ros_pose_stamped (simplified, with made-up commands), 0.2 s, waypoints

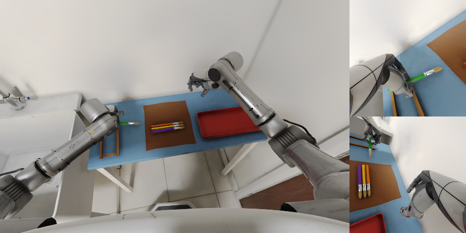R 670 -142 154, 0 0 -100, 63 78 0, 29, tips 13 19 134, 16 82 135, 7 47 80, -11 43 71. L 573 260 49, -15 -6 -99, -98 -15 15, 0, tips 18 -39 122, 19 -62 123, 7 -47 72, -11 -45 64. Base. Head -3 56. Camera 126 -3 755, 56 -3 -83, -5 -100 0
right_pose: {position: {x: 0.6701, y: -0.1416, z: 0.1539}, orientation: {x: -0.334, y: -0.942, z: 0.002, w: 0.001}}
right_gripper: {position: 0.0293}
right_thumb: {thumb_x: 0.0135, thumb_y: 0.0192, thumb_z: 0.1336}
right_index: {index_x: 0.0161, index_y: 0.0824, index_z: 0.1355}
right_middle: {middle_x: 0.0067, middle_y: 0.0470, middle_z: 0.0802}
right_ring: {ring_x: -0.0109, ring_y: 0.0434, ring_z: 0.0715}
left_pose: {position: {x: 0.5729, y: 0.2600, z: 0.0495}, orientation: {x: 0.758, y: -0.648, z: -0.036, w: 0.071}}
left_gripper: {position: 0.0000}
left_thumb: {thumb_x: 0.0178, thumb_y: -0.0393, thumb_z: 0.1223}
left_index: {index_x: 0.0190, index_y: -0.0619, index_z: 0.1232}
left_middle: {middle_x: 0.0072, middle_y: -0.0471, middle_z: 0.0723}
left_ring: {ring_x: -0.0108, ring_y: -0.0446, ring_z: 0.0639}
base: {forward: 0.0000, left: 0.0000, turn_left: 0.000}
head: {pan: -0.055, tilt: 0.976}

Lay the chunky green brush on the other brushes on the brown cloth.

right_pose: {position: {x: 0.6703, y: -0.1421, z: 0.1536}, orientation: {x: -0.334, y: -0.942, z: 0.002, w: 0.001}}
right_gripper: {position: 0.0296}
right_thumb: {thumb_x: 0.0133, thumb_y: 0.0191, thumb_z: 0.1336}
right_index: {index_x: 0.0165, index_y: 0.0819, index_z: 0.1353}
right_middle: {middle_x: 0.0066, middle_y: 0.0474, middle_z: 0.0805}
right_ring: {ring_x: -0.0109, ring_y: 0.0434, ring_z: 0.0714}
left_pose: {position: {x: 0.5680, y: 0.1967, z: 0.0505}, orientation: {x: 0.759, y: -0.646, z: -0.009, w: 0.078}}
left_gripper: {position: 0.0004}
left_thumb: {thumb_x: 0.0177, thumb_y: -0.0464, thumb_z: 0.1191}
left_index: {index_x: 0.0196, index_y: -0.0565, index_z: 0.1201}
left_middle: {middle_x: 0.0071, middle_y: -0.0471, middle_z: 0.0700}
left_ring: {ring_x: -0.0108, ring_y: -0.0450, ring_z: 0.0617}
head: {pan: -0.052, tilt: 0.975}
